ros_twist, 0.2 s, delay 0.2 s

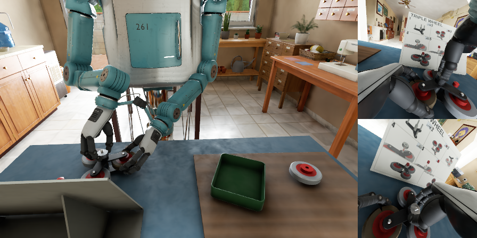R 420 -185 72, 0 0 -100, 77 -64 0, 23, tips 16 28 124, 24 66 126, 6 65 125. L 410 -125 28, 10 -82 -57, -99 -12 0, 73, tips 15 1 125, 24 -86 126, 7 -88 125. Base. Camera 904 -17 437, -87 12 -48, 14 99 -1

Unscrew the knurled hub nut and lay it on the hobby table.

right_twist: {linear: {x: 0.001, y: -0.001, z: 0.002}, angular: {x: 0.00, y: -0.01, z: 1.89}}
right_gripper: {position: 0.008}
right_thumb: {thumb_x: 0.000, thumb_y: 0.000, thumb_z: 0.000}
right_index: {index_x: 0.000, index_y: 0.000, index_z: 0.000}
right_middle: {middle_x: 0.000, middle_y: 0.000, middle_z: 0.000}
left_twist: {linear: {x: 0.000, y: 0.000, z: 0.000}, angular: {x: 0.00, y: 0.00, z: 0.00}}
left_gripper: {position: 0.058}
left_thumb: {thumb_x: 0.000, thumb_y: 0.000, thumb_z: 0.000}
left_index: {index_x: 0.000, index_y: 0.000, index_z: 0.000}
left_middle: {middle_x: 0.000, middle_y: 0.000, middle_z: 0.000}
cmd_vel: {linear: {x: 0.000, y: 0.000}, angular: {z: 0.00}}
